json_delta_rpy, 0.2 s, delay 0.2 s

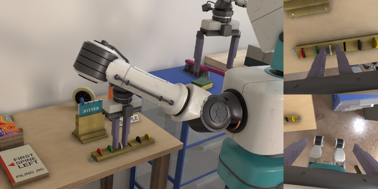R 372 14 295, 0 0 -100, 0 -100 0, 128. L 369 355 35, 0 0 -100, 23 -97 0, 26. Base. Camera -583 712 671, 84 -37 -40, -38 -92 8

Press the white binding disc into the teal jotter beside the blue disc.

{"left": {"position": {"x": -0.2, "y": 0.0, "z": -0.6}, "grip": 0.00}}
